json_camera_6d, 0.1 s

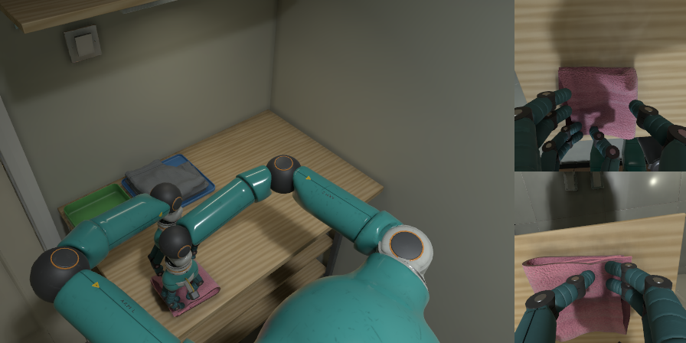R -187 323 1093, -4 72 69, -80 39 -45, 12, tips 0 -15 146, 12 14 146, -12 14 146. L -211 238 1125, -2 76 65, 83 -35 43, 70, tips 0 44 146, 12 -43 147, -12 -43 147. Base. Camera 1820, 4 -74 -67
{"right": {"position": [-0.187, 0.323, 1.093], "rotation": [0.597, 0.570, -0.564, -0.801, 0.390, -0.454], "gripper": 0.012, "thumb": [0.000, -0.015, 0.146], "index": [0.012, 0.014, 0.146], "middle": [-0.012, 0.014, 0.146]}, "left": {"position": [-0.211, 0.238, 1.125], "rotation": [-0.552, -0.553, 0.624, 0.834, -0.351, 0.427], "gripper": 0.070, "thumb": [0.000, 0.044, 0.146], "index": [0.012, -0.043, 0.147], "middle": [-0.012, -0.043, 0.147]}, "base": [0.000, 0.000, 0.000]}

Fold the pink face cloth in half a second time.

{"right": {"position": [-0.186, 0.327, 1.098], "rotation": [0.601, 0.570, -0.560, -0.798, 0.392, -0.457], "gripper": 0.012, "thumb": [0.000, -0.015, 0.146], "index": [0.012, 0.014, 0.147], "middle": [-0.012, 0.014, 0.146]}, "left": {"position": [-0.211, 0.238, 1.125], "rotation": [-0.552, -0.553, 0.624, 0.834, -0.351, 0.426], "gripper": 0.070, "thumb": [0.000, 0.045, 0.146], "index": [0.012, -0.042, 0.147], "middle": [-0.012, -0.043, 0.147]}, "base": [0.000, 0.000, 0.000]}
